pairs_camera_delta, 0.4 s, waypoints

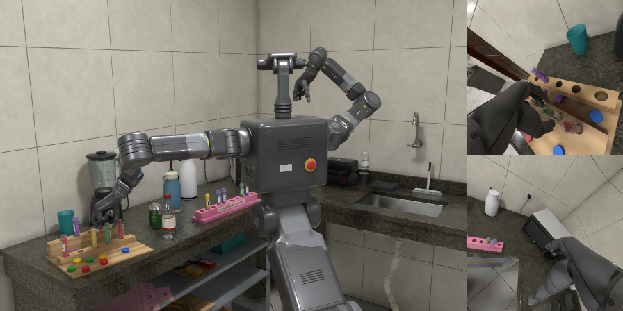R 323 -267 2049, 2 98 19, -40 -17 90, 96, tips 15 -12 123, 21 106 124, 4 106 125, -13 107 122, -28 104 102. L -485 268 1657, 2 98 20, 99 -4 14, 34, tips 15 -22 124, 24 -71 125, 6 -71 126, -10 -40 66, -21 -39 59. Base. Camera 681, -1 -98 -19

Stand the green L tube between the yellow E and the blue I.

R: position x=+0 y=+0 z=+0 rotation rx=+0.0 ry=+0.1 rz=+0.1 | L: position x=+0 y=+11 z=+2 rotation rx=+0.0 ry=-0.1 rz=+0.0 thumb thumb_x=+0 thumb_y=+0 thumb_z=+1 index index_x=+0 index_y=+0 index_z=+0 middle middle_x=+0 middle_y=+0 middle_z=+0 ring ring_x=+0 ring_y=+0 ring_z=-1 little little_x=+0 little_y=+0 little_z=+0 | base forward=+0 left=+0 turn_left=+0.0
